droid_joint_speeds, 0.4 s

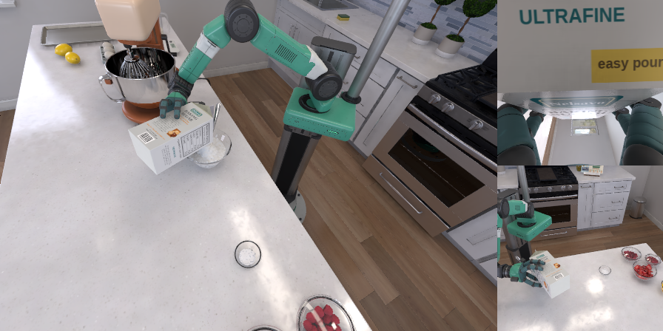R joints 64 54 89 93 90 -146, 531 -387 195, 91 41 3, -5 2 100, 90, tips 19 -55 146, 18 51 147, -18 51 147, -18 -55 146. Torso joints 835. Camera 942 -56 652, -62 -14 -77, -32 94 9

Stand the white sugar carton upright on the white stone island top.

[-0.01, -0.03, -0.02, -0.05, -0.09, 0.16, 0.40, 0.000, 0.000, 0.000, 0.000, 0.000, 0.000, 0.000, 0.000, 0.000, 0.000, 0.000, 0.000, 0.000]
